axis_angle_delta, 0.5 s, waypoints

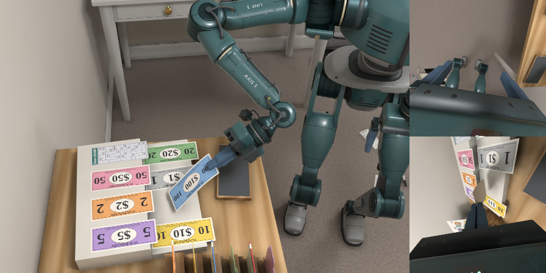R 470 -424 927, 48 -72 -51, -28 43 -86, 2. L 416 -17 1018, 0 0 -100, 0 -100 0, 110. Base. Camera 1140 -305 1809, -65 -13 -75, -20 98 0

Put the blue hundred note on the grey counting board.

right position: -7.4 2.2 -0.4; rotation: 0.00 0.00 1.00 37.4; gripper: 0.0
left position: 0.0 0.0 0.0; rotation: 0.67 -0.74 0.05 0.1
base: 0.0 0.0 0.0
